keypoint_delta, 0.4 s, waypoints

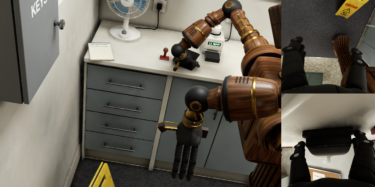R 402 1017 1747, 40 63 66, -85 0 52, 126, tips 0 -76 145, 23 74 147, 0 74 147, -23 103 129. L 229 784 745, 0 100 0, 11 0 99, 126, tips 0 76 145, 23 -74 147, 0 -74 147, -23 -74 147. Camera 1949, 7 59 80, 99 -12 0

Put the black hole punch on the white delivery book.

R501500500478499514518501485t500516500i500489500m500482500r500499500 L500500500
